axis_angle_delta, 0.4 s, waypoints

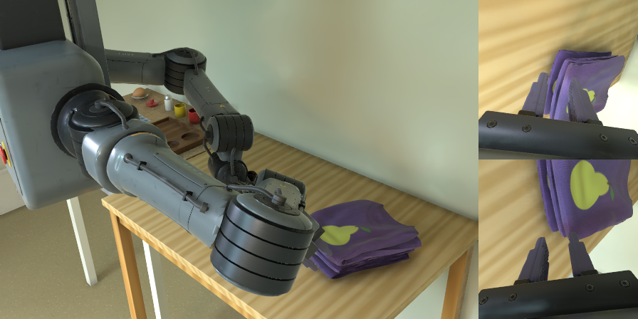R 397 -322 82, 60 2 -80, 80 -11 59, 32. L 416 -180 81, 58 -14 -81, 80 -12 59, 32. Base. Camera -162 -980 777, 45 76 -47, 85 -53 -5

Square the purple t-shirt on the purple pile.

right position: 0.1 -0.5 3.8; rotation: 0.16 0.99 -0.01 9.9
left position: 0.2 0.2 3.9; rotation: 0.10 0.99 0.00 9.4
base: 0.0 0.0 0.0
